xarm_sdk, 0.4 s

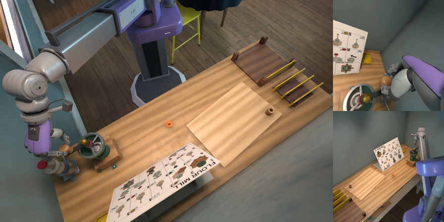R 774 -387 323, 0 0 -100, 89 -46 0, 20, tips 16 27 122, 24 61 123, 6 63 123, -8 28 64, -17 31 57. Base. Camera 980 -52 843, -42 4 -91, 25 97 -8
arm.set_servo_cartesian([774.1, -386.9, 323.0, -179.8, -0.2, 62.5])
arm.set_gripper_position(181)
arm.move_thumb(15.8, 27.2, 121.8)
arm.move_index(24.1, 61.1, 122.6)
arm.move_middle(5.9, 63.1, 122.9)
arm.move_ring(-7.7, 28.4, 64.4)
arm.move_little(-17.0, 30.8, 56.8)
base.move(0.0, 0.0, 0.0)

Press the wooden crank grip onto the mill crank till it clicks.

arm.set_servo_cartesian([766.7, -433.6, 317.2, -180.1, -0.2, 60.3])
arm.set_gripper_position(48)
arm.move_thumb(18.2, 52.5, 111.7)
arm.move_index(21.7, 50.3, 119.7)
arm.move_middle(5.6, 50.3, 117.4)
arm.move_ring(-7.9, 28.6, 63.8)
arm.move_little(-16.5, 30.5, 58.0)
base.move(0.0, 0.1, 0.0)
